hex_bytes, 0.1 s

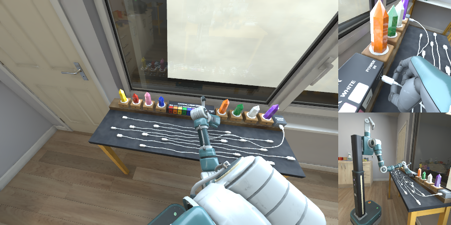R 275 649 500, 7 90 43, 99 0 -17, 0, tips 16 35 106, 21 57 109, 7 43 65, -10 41 58, -21 40 53. Base. Head -35 48. Camera 694, 0 74 67, 100 0 0

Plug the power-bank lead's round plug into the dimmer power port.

7E97FE7F9800800800FFF7F27F080B80080080080080D7FA800800800800800800800800800800800
